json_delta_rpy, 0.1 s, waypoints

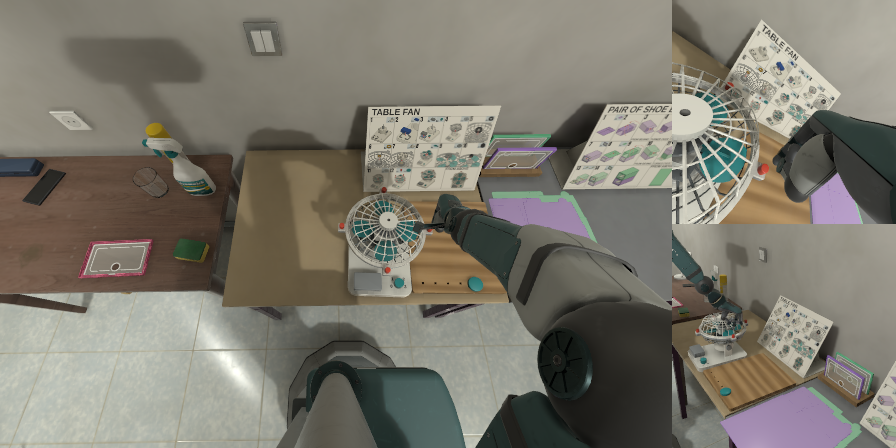R 211 551 219, 0 1 -100, 29 96 1, 0, tips 21 44 80, 17 47 124, 6 44 74. Base. Head 90 65. Camera -60 234 884, 0 42 -91, 100 0 0

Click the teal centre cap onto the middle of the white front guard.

{"arm": {"position": {"x": -0.2, "y": -0.4, "z": -1.1}, "rotation": {"roll": -0.1, "pitch": 0.0, "yaw": 0.7}, "thumb": {"thumb_x": 0.0, "thumb_y": 1.0, "thumb_z": 6.0}, "index": {"index_x": -1.0, "index_y": 8.0, "index_z": 2.0}, "middle": {"middle_x": 0.0, "middle_y": 0.0, "middle_z": 3.0}}, "base": {"forward": -1.1, "left": 0.0, "turn_left": 0.0}, "head": {"pan": -0.2, "tilt": 0.0}}
